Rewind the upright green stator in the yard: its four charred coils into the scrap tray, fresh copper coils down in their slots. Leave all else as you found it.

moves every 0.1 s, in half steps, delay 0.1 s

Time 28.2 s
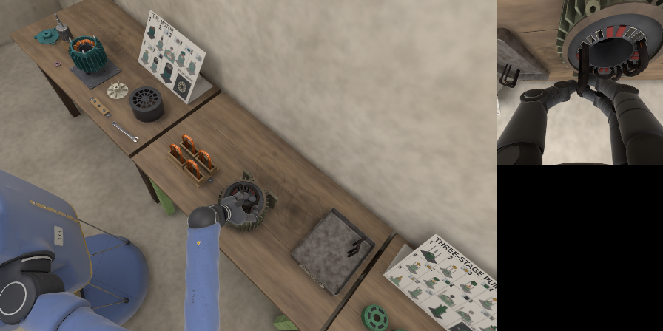C562 R521783361557569544439500580007t500485676i515514678m485515678e484728217

R503404499
R522418497e484446498
R547444494e481456487
R579470488500498500500e488490481
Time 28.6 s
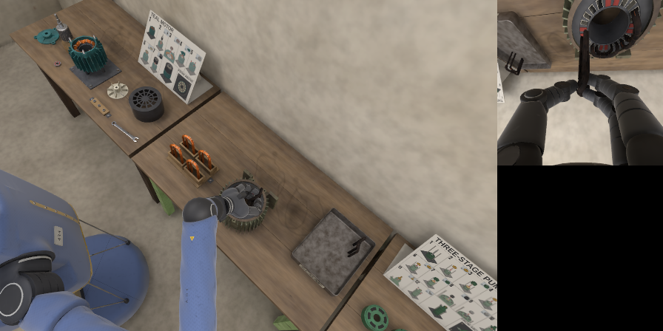C562 R525768360557570544439500580007t500485676i515514678m485515678e481718216

R599494485500496500500e497520480
R611510483500494500500e502530484
R611516481e503532486
R609516480501496496500e505530493
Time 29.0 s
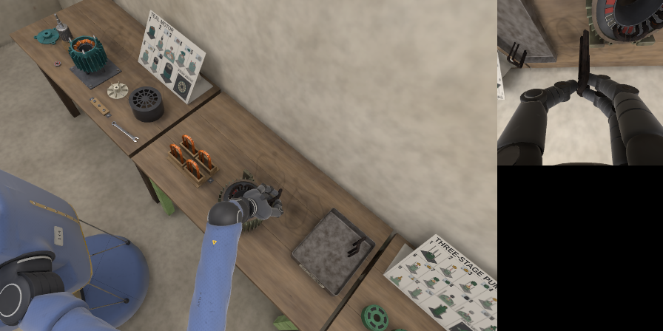C562 R546767357555571545437499577007t500485676i515514678m485515678e481722214

R611518483501496496500e507530498
R611518483501496498500e512536507
R613520482501496498500
R611520481501496498500
